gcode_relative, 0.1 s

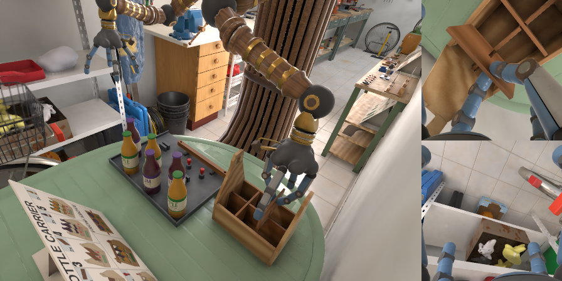R 695 -332 942, 8 6 -100, 98 -21 7, 195, tips 0 -110 179, 109 0 179, 0 109 179, -109 0 179. L 579 576 874, 27 12 -96, 19 -98 -7, 0, tips 0 10 178, 116 0 177, 0 -10 178, -116 0 177. Base. Camera 1031 762 1384, -54 -59 -60, -78 62 10

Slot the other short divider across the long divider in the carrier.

T2 G91 G1 X0.1 Y-0.5 Z-7.0 A0.0 B-0.1 C-0.2 S0.0
